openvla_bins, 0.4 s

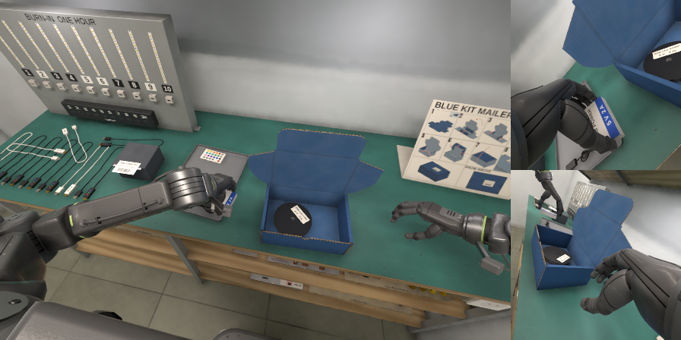R 357 138 559, -40 49 77, -55 -80 23, 34, tips 13 16 105, 18 63 105, 4 63 105, -11 64 102, -23 65 92. L -81 82 624, 0 64 77, -37 72 -59, 65, tips 13 0 105, 18 -77 106, 3 -78 105, -11 -78 102, -23 -76 92. Base. Head 12 50. Camera 1451, 0 -64 -77

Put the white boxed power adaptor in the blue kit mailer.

128 128 128 128 128 128 109 128 128 128 128 128 128 128 128 128 128 128 128 128 128 128 201 136 122 128 134 136 159 128 128 128 128 128 128 128 128 128 128 128 128 128 128 128 128 128 128 128 128
